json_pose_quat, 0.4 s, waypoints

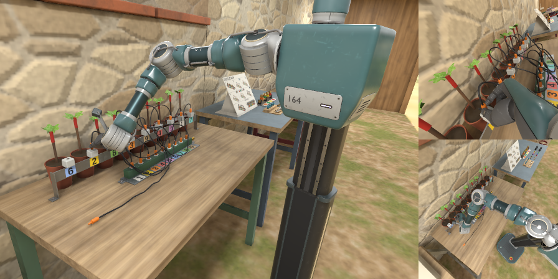R 342 -685 153, 42 -73 -53, -86 -50 0, 0, tips 16 37 124, 16 57 125, 7 45 63, -11 43 56, -22 41 51. Base. Camera 688 250 558, -68 -64 -37, -70 71 6
{"arm": {"position": [0.342, -0.685, 0.153], "rotation": [0.242, 0.760, -0.436, 0.417], "gripper": 0.000, "thumb": [0.016, 0.037, 0.124], "index": [0.016, 0.057, 0.125], "middle": [0.007, 0.045, 0.063], "ring": [-0.011, 0.043, 0.056], "little": [-0.022, 0.041, 0.051]}, "base": [0.000, 0.000, 0.000]}

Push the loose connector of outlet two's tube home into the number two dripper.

{"arm": {"position": [0.343, -0.685, 0.149], "rotation": [0.240, 0.762, -0.436, 0.415], "thumb": [0.017, 0.067, 0.109], "index": [0.022, 0.029, 0.110], "ring": [-0.011, 0.044, 0.056], "little": [-0.021, 0.041, 0.051]}}
